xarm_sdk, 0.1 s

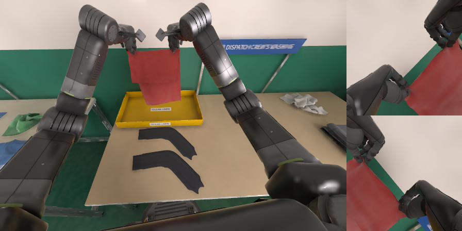R 668 -89 457, 49 0 -87, 84 26 47, 0, tips 16 38 125, 22 51 126, 5 52 126, -13 47 121, -27 49 109. L 669 93 457, 49 0 -87, -84 25 -48, 0, tips 16 -37 124, 21 -51 126, 5 -50 125, -13 -47 122, -28 -49 109. Base. Head -8 48. Camera 76 -8 653, 66 -9 -75, -14 -99 0
right.set_servo_cartesian([667.8, -89.1, 457.3, 151.4, 7.5, 103.1])
right.set_gripper_position(0)
right.move_thumb(15.7, 37.6, 124.7)
right.move_index(22.0, 51.0, 125.9)
right.move_middle(5.2, 52.2, 126.4)
right.move_ring(-12.6, 47.0, 121.3)
right.move_little(-27.1, 48.9, 108.7)
left.set_servo_cartesian([669.3, 93.2, 456.7, -151.1, 7.1, -102.8])
left.set_gripper_position(0)
left.move_thumb(15.6, -36.9, 124.4)
left.move_index(21.0, -51.3, 125.9)
left.move_middle(5.0, -50.1, 125.4)
left.move_ring(-12.8, -47.2, 121.9)
left.move_little(-28.0, -49.4, 109.2)
base.move(0.0, 0.0, 0.0)
head.move(-8.0, 47.9)

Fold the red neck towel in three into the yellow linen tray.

right.set_servo_cartesian([667.5, -89.7, 457.5, 151.3, 7.4, 103.1])
right.move_thumb(19.2, 72.3, 107.4)
right.move_index(18.5, 29.8, 115.8)
right.move_middle(5.0, 40.4, 119.9)
right.move_ring(-12.5, 47.3, 122.0)
right.move_little(-27.5, 49.4, 109.2)
left.set_servo_cartesian([668.9, 93.3, 457.1, -151.1, 7.2, -102.8])
left.move_thumb(19.1, -69.7, 108.1)
left.move_index(19.2, -32.0, 116.6)
left.move_middle(4.7, -41.4, 120.4)
left.move_ring(-12.9, -47.8, 121.9)
left.move_little(-27.7, -49.6, 109.2)
base.move(4.7, 14.2, 0.0)
